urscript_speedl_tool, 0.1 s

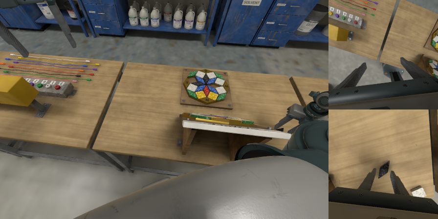R 624 680 316, -1 100 0, 86 1 -51, 53. L -359 265 403, 0 100 0, 94 0 34, 128. Base. Head -20 57. Camera 734, 0 84 54, 100 0 0

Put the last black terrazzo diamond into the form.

speedl(in_tool([0.000, -0.001, 0.003, -0.02, 0.01, 0.04]), a=5) # right
rq_move(149) # right
speedl(in_tool([0.000, 0.000, 0.000, 0.00, 0.00, 0.00]), a=5) # left
rq_move(0) # left
set_base([0.000, 0.000, 0.00])
set_head([0.00, 0.00])
